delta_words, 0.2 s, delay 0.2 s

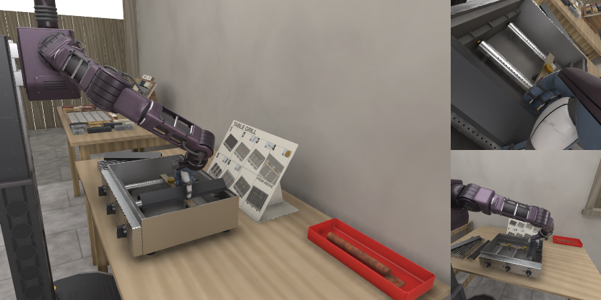R -114 416 869, 0 100 0, -51 0 86, 53, tips 12 7 105, 17 72 105, 3 73 106, -11 73 102, -23 68 92. Base. Camera 537, 1 31 95, 100 -3 0

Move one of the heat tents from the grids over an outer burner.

R left 2 down 9 tipnear 1 ccw 1 close 15t500525496i500487499m500491499r500497500l500500500
